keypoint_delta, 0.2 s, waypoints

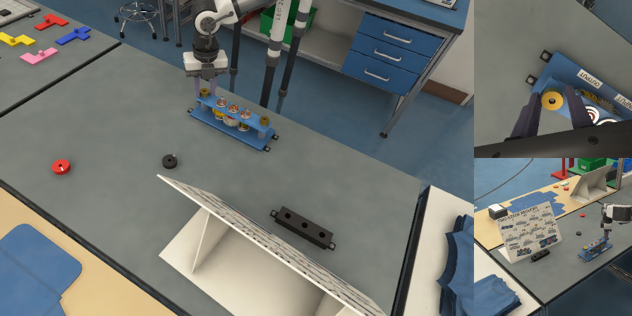R -44 583 695, -1 100 0, 97 1 26, 34. Base. Camera 662, 7 79 61, 100 -9 0

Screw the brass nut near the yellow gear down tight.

R500500500533501509468500491 B500499500
